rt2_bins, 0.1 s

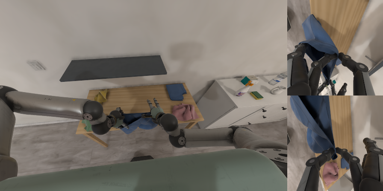R 428 -95 299, 63 17 -76, 77 -6 63, 0, tips 0 -10 146, 23 78 145, 0 6 148, -23 87 142. L 426 102 301, 56 -20 -80, 83 10 56, 0, tips 0 16 145, 23 -77 146, 0 0 145, -23 -87 142. Base. Head -6 52. Camera 130 -8 878, 61 -6 -79, -10 -99 0

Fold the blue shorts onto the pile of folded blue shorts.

0 125 128 120 128 129 128 255 128 128 128 128 128 128 128 128 128 128 128 128 126 128 119 128 128 128 255 128 128 128 128 128 128 128 128 128 128 128 128 128 128 128 128 128
